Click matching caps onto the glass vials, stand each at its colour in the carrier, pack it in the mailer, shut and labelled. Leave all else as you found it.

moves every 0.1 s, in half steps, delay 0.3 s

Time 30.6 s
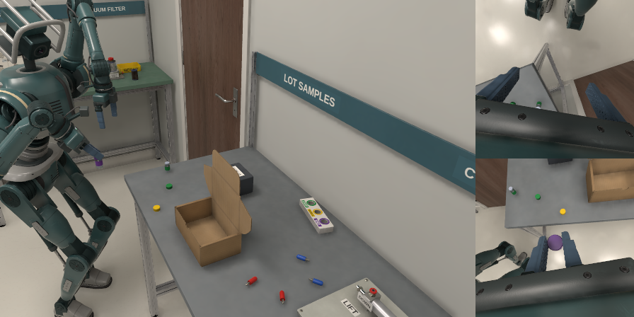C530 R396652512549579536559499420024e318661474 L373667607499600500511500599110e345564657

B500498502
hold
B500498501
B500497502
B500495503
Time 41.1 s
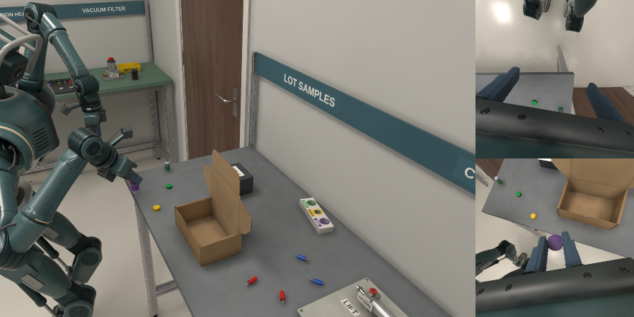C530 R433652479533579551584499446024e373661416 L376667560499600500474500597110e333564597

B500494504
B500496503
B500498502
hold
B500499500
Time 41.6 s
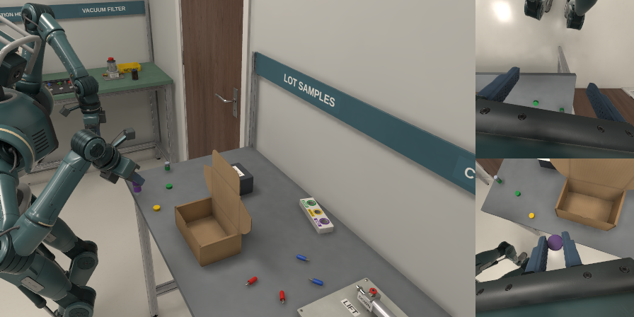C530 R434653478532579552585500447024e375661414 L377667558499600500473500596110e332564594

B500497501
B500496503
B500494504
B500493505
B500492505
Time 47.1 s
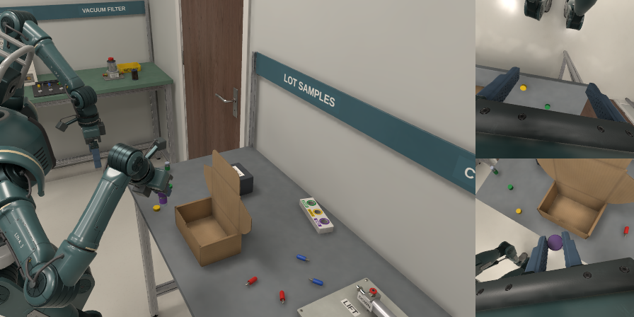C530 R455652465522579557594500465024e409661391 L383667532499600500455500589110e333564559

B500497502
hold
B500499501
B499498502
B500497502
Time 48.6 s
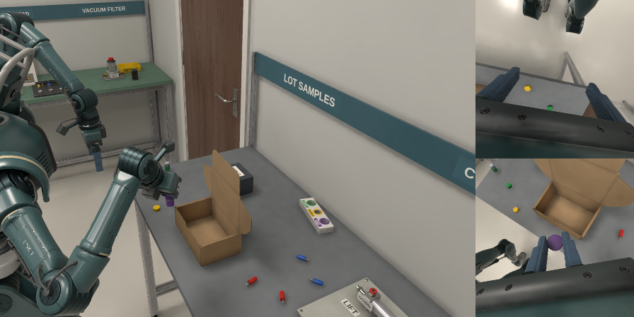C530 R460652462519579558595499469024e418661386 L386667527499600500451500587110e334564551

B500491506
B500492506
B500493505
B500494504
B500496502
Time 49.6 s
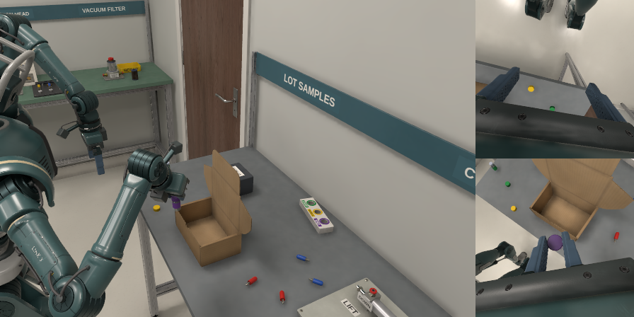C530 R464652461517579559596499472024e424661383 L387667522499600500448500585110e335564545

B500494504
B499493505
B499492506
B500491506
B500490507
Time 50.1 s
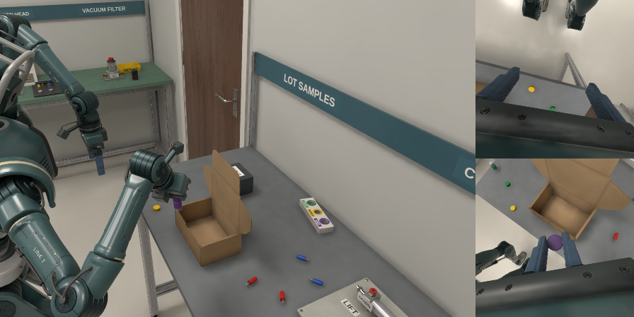C530 R465652460517579559596499473024e426661382 L388667521499600500447500585110e335564543

B500490507
B500490507
B500490507
B500490507
B500490507
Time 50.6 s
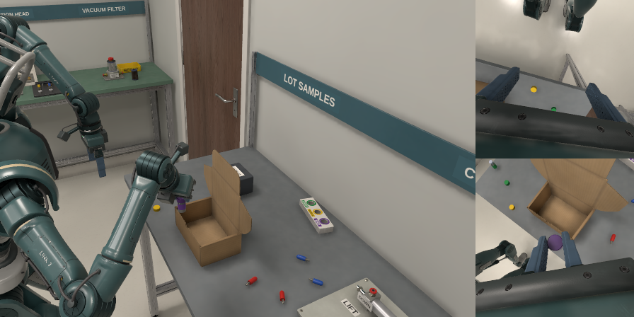C530 R468652459515579559597499475024e431661380 L390667518499600500445500584110e336564539

B500491506
B499492505
B499494504
B500496503
B500497502
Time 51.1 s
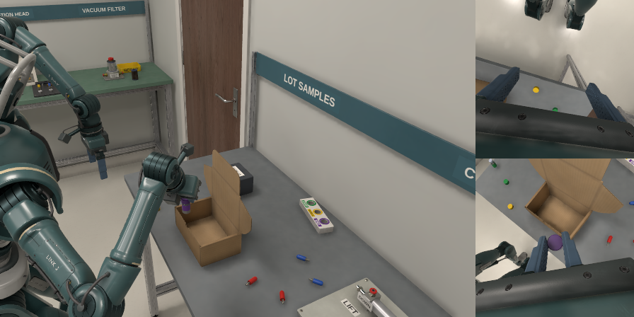C530 R471653458514579559597500478024e436661378 L391667515499600500443500582110e337564535

hold
hold
B500498501
B500496503
B500495504
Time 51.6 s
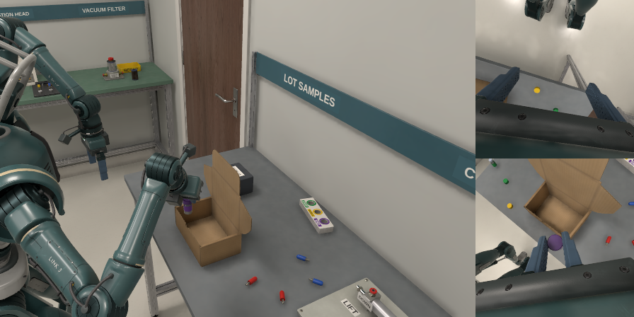C530 R472652457514579560598500478024e437661377 L391667514499600500443500582110e338564534

B500494504
B500492505
B500491506
B500491507
B500490507
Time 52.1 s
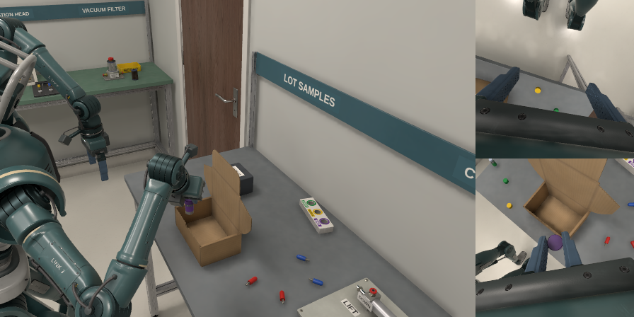C530 R474652457513579560598499480024e440661376 L392667512499600500441500581110e338564531

B500490507
B500489507
B499490507
B499490507
B500491506
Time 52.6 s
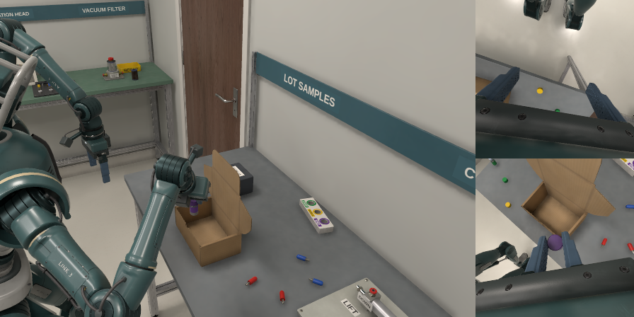C530 R477652456511579560598499482024e446661375 L394667509499600500439500580110e340564527

B500492505
B500493505
B500495504
B500496503
hold
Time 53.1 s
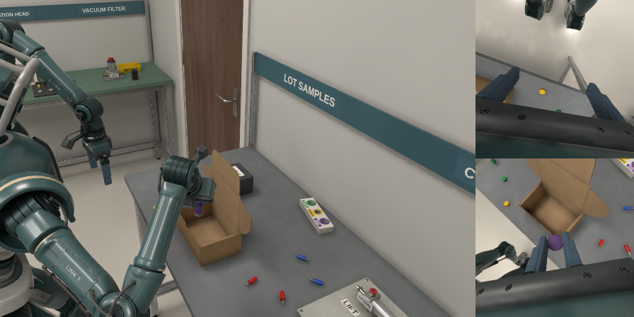C530 R480653455510579560599500484024e450661373 L396667507499600500438500578110e341564523

hold
B500499501
B500497502
B500496503
B500494504
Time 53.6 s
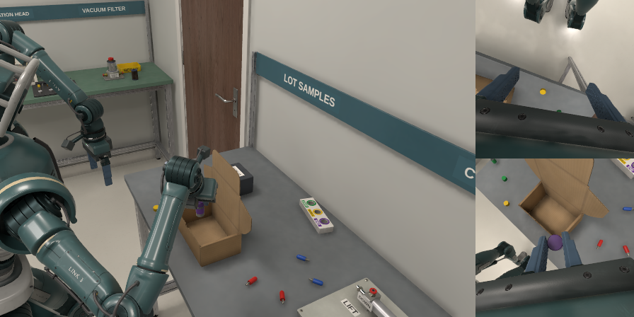C530 R480652455510579560599499485024e451661373 L396667506499600500437500578110e341564522

B500493505
B500492505
B500491506
B499490507
B499489507
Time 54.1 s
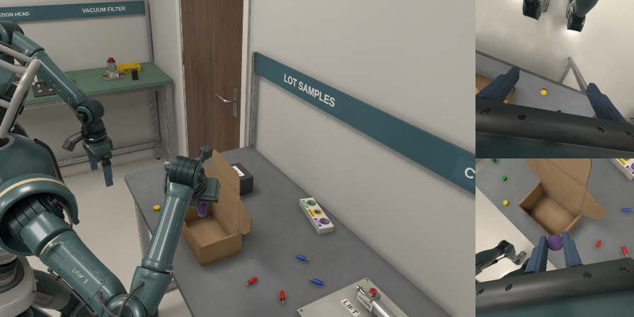C530 R482652455509579561599499487024e454661372 L397667504499600500436500577110e342564519

B500489507
B500490507
B500491507
B500491507
B500491506
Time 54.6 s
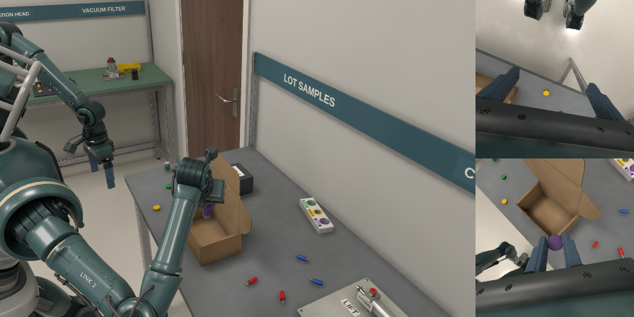C530 R486652454507579561599500489024e460661370 L400667501499600500434500575110e344564515

B500492505
B500494504
B500496503
B500497502
hold
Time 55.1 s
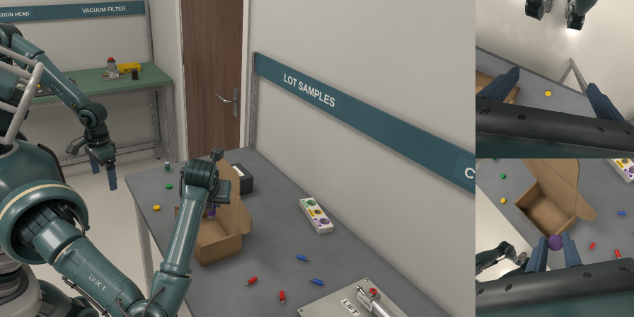C530 R488653453506579561600500491024e464661369 L401667499499600500432500574110e345564511

hold
B500499501
B500498502
B499497502
B499496502
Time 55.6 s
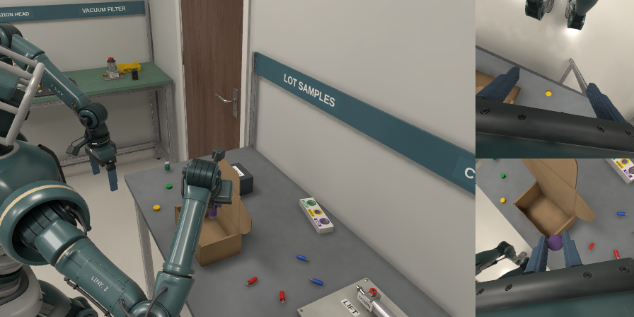C530 R489652453506579561600499492024e465661369 L401667499499600500432500573110e345564511

B500495503
B500495504
B500494504
B500493505
B500492506
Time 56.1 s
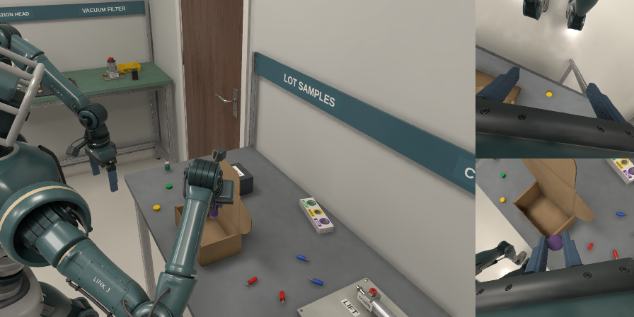C530 R490652453505579561600499493024e467661369 L402667497499600500431500573110e346564509

B500491506
B500490506
B500490507
B500489508
B499489508
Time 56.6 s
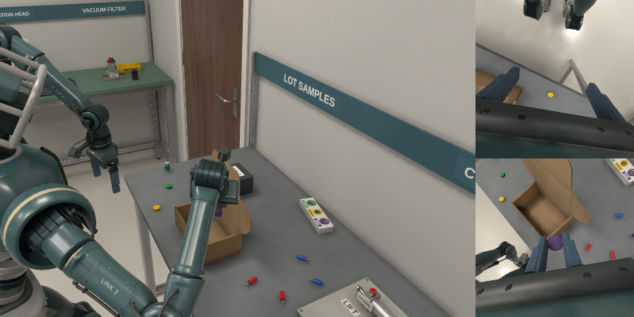C530 R493652453504579561600499495024e472661368 L404667495499600500430500571110e348564505

B499488508
B500487509
B500486510
B500486510
B500485510
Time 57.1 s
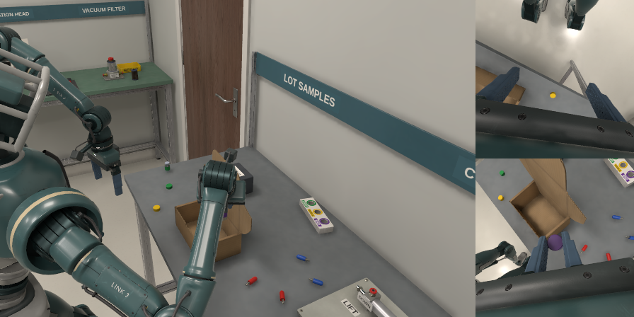C530 R496652452502579561600499498024e478661367 L406667492500600500428500569110e350564500

B500485510
B499484511
B499484511
B500483511
B500483511
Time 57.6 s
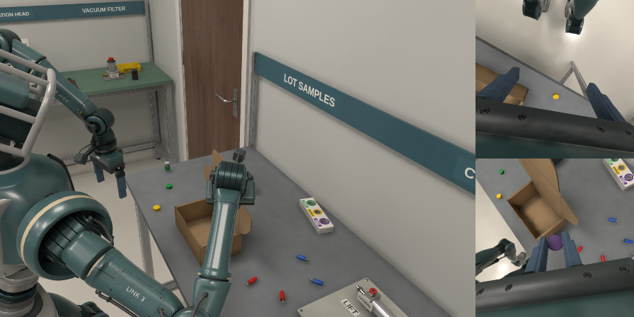C530 R502653452499579561600500502024e486661366 L410667488499600500425500566110e353564494

B500483512
B500483512
B500483512
B499482512
B499482513
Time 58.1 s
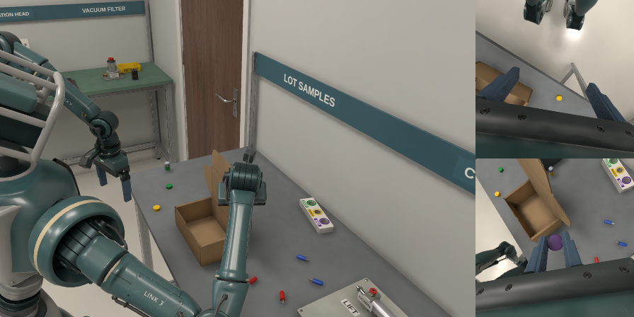C530 R507652451497579561600499506024e496661365 L414667483499600500422500563110e357564487

B500482513
B500482512
B500482512
B500482512
B500482513
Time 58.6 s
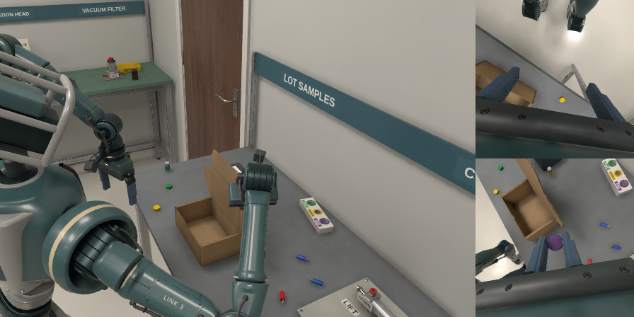C530 R513652451494579561599499511024e506661364 L419667479500600500420500559110e361564480

B499482513
B499482512
B500483511
B500483512
B500483512
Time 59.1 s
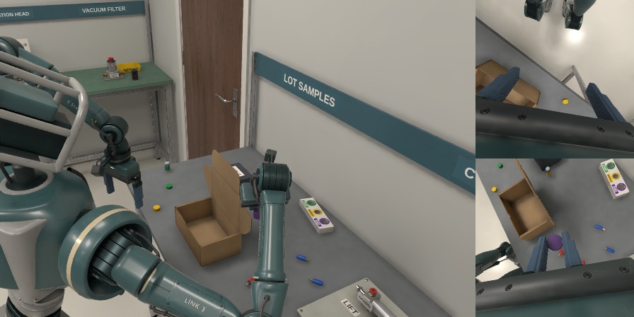C530 R519652451491579560599499515024e516661364 L423667474500600500417500556110e366564473

B500484511
B500484511
B499485511
B499485510
B500485510
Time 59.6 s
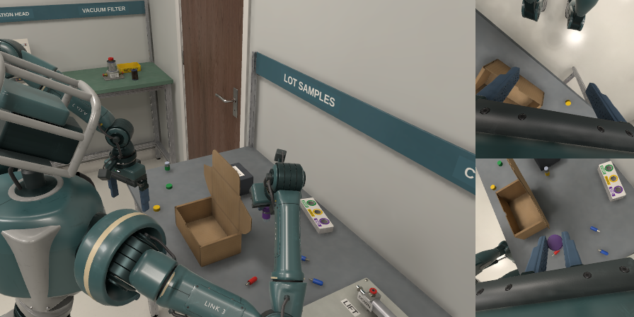C530 R525652451489579560598499519024e525661364 L428667471500600500415500552110e371564467

B500486510
B500487509
B500487509
B500487508
B499488508
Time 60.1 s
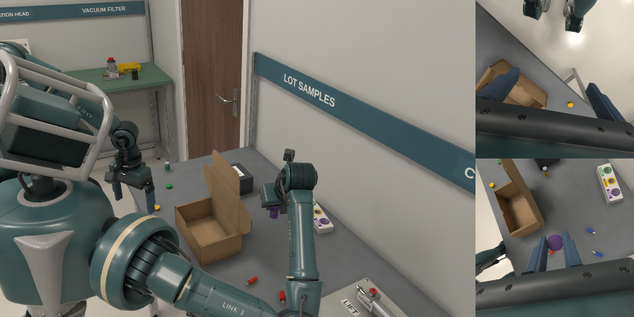C530 R529653452486579560597500523024e533661365 L432667468499600499413500549110e375564462

B499490507
B500490507
B500491507
B500491506
B500492505
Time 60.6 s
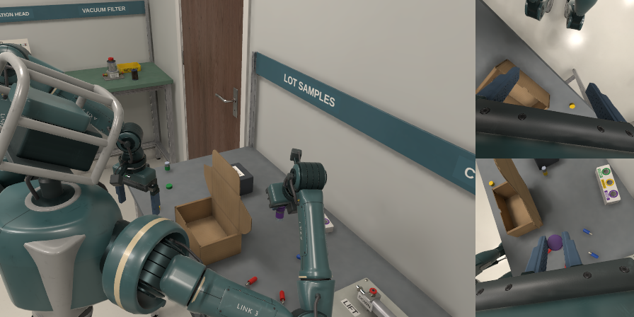C530 R533652452485579559597499526024e539661365 L435667465500600500411500546110e379564458

B500493505
B500494504
B500495503
B500496503
B500497503
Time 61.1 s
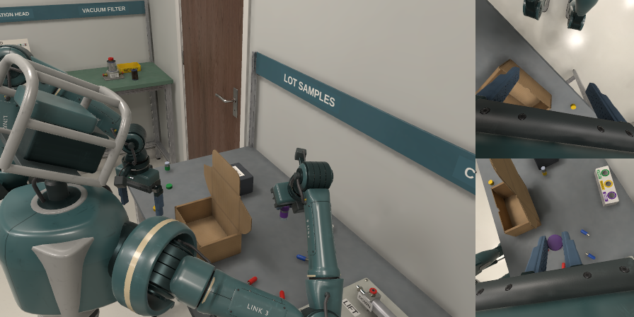C530 R535652453483579559596499528024e543661366 L438667464500600499410500544110e381564455

B500498502
B500498501
hold
hold
hold
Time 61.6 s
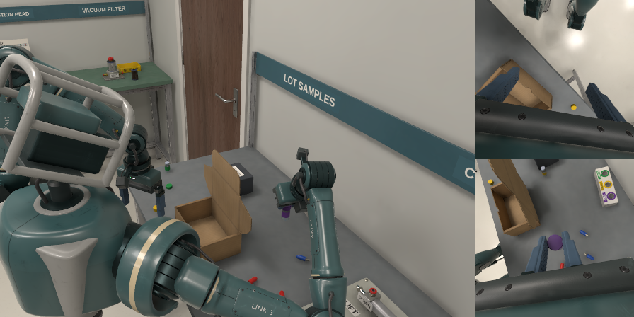C530 R536652453483579559596499528024e545661366 L439667463500600499410500544110e382564454

R507488510500506500500
R519482521500514500500
R537502543500522500500
R552534563500526500500
R559556572500528500500
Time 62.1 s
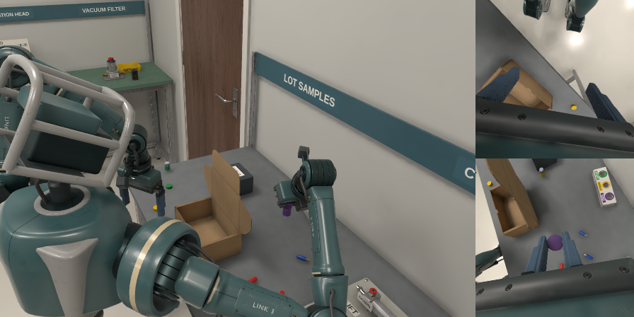C530 R538651455486579559597500524024e546658368 L439667463500600499410500544110e382564454

R561566573502530499500
R560570571502528499500
R560570571500528500500
R560570571500528500500
R560570571500528500500e485532557
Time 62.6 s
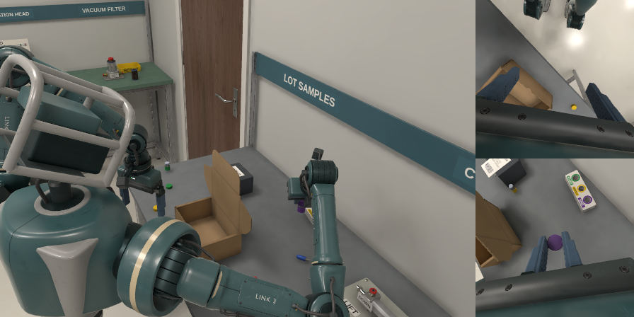C530 R553664473500579561600500499024e546663378 L439667463500600500410500544110e382564454

R560570569502528499500e482532560
R560572569502530499500
R557576568500530500500
R553574561499528498500
R539566542499522498500
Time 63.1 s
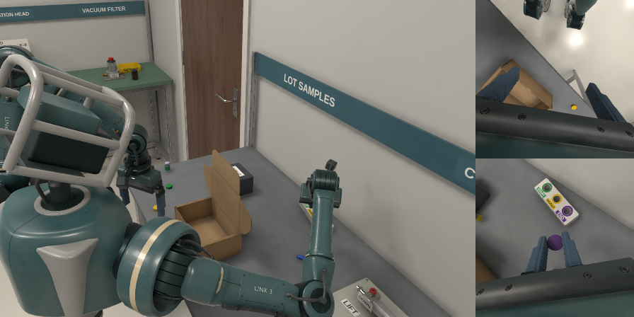C530 R570683491515579559597501474024e542671393 L439667463500600500410500544110e382564454

R522552524502514499500
R510530512502508499500
hold
hold
hold
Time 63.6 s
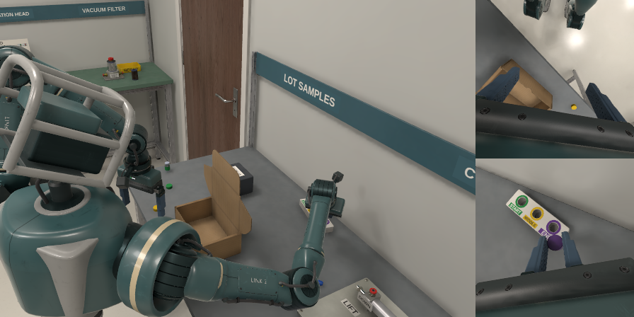C530 R579698501525579555591500458024e538674403 L439667463500600500410500544110e382564454

R507504521
R513506542
R514504550
R511504543500500500500
R505512523
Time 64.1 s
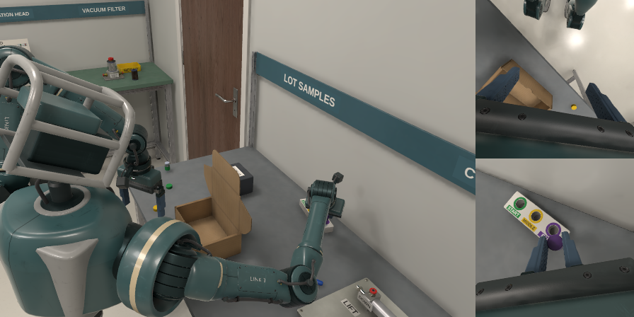C530 R580699505525580555591500458024e537673408 L439667463500600499410500544110e382564454

R502518508
R502522499
R500522500
R498526501
R500528500
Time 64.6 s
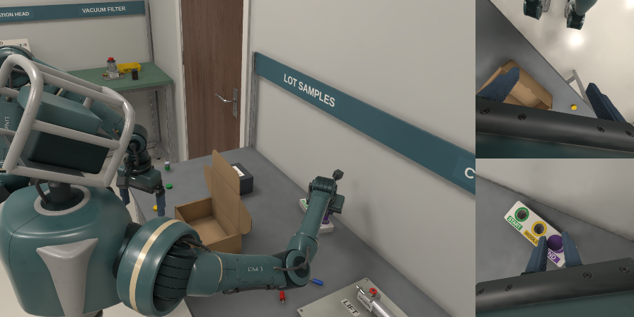C530 R582702511525580555591500458024e535671414 L439667463500600499410500544110e382564454

R500518500
hold
hold
hold
hold
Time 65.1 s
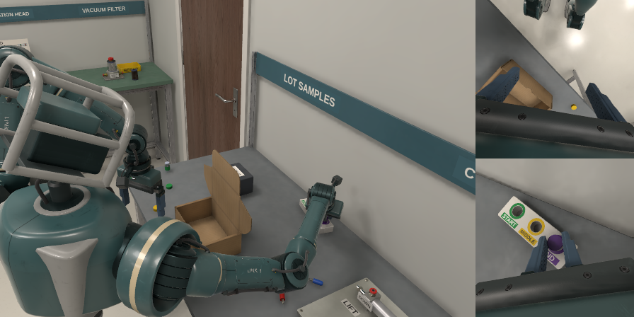C530 R581707511526579556591500458024e534673414 L439667463500600500410500544110e382564454

L501502497498500501500
L504504492496500501500e499504517
L506504487496498499500e498508528
L507506483493498498500e496512533
L508506480491496499500e496516539
L510506478489496499500e496520547
L513504475489494497500e495524556
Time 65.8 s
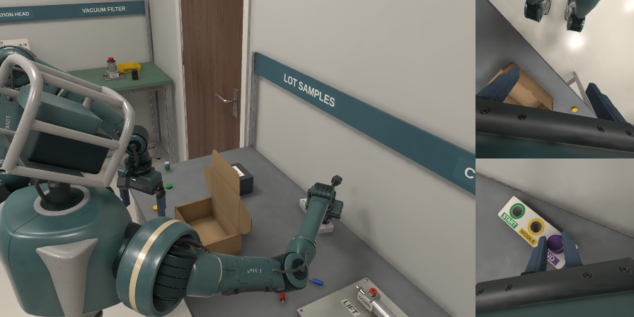C530 R581707511526579556591500458024e534673414 L439668461500600497410501543110e382566459

L515504474489492497500e494530561
L517502474486490496500e492538566
L520498477486488494500e489546571
L521494481485486492500e485552572
L524492484484482490500e483560573
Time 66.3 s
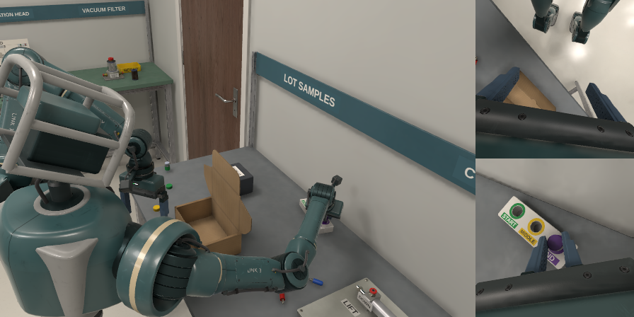C530 R581707511526579556591500458024e534673414 L442669455502599487408507538110e381573474

L526488490482476489500e481568573
L528484497482470489500e478574570
L530482507481466487500e475582565
L531482519481460487500e469590560
L532482534479454488500e465592553
